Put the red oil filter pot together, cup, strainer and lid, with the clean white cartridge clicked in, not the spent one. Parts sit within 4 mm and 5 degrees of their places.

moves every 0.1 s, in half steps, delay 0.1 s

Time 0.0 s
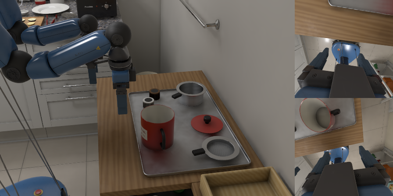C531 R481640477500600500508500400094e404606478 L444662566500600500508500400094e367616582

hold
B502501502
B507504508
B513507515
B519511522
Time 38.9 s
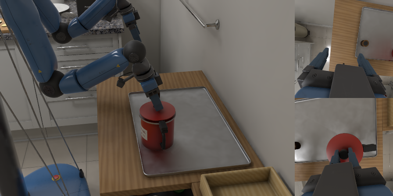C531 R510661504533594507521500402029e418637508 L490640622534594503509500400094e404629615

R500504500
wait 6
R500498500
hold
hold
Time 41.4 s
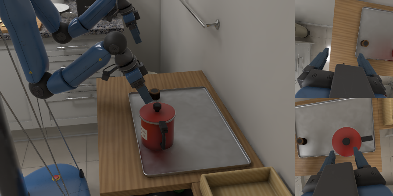C531 R498649505543589510522500402060e409639509 L490640622534594503509500400094e404629615

R429476505505500478500
R449484503503500487500
R469492504502500494500
R489496501
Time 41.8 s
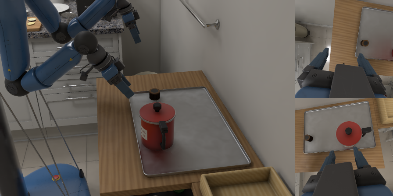C531 R484644506556582513522500402060e385638513 L490640622534594503509500400094e404629615

R500500500500500500500
hold
R500500500
hold
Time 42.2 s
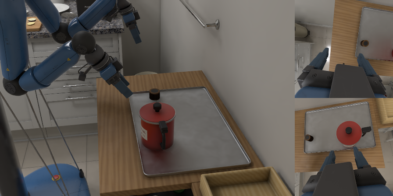C531 R484644506556582513522500402060e385638513 L490640622534594503509500400094e404629615

hold
hold
hold
hold
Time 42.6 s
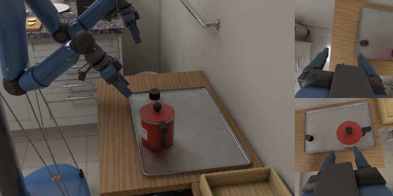C531 R484644506556582513522500402060e385638513 L490640622534594503509500400094e404629615

hold
hold
hold
hold
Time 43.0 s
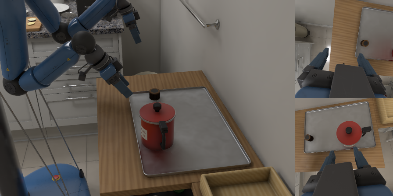C531 R484644506556582513522500402060e385638513 L490640622534594503509500400094e404629615

done
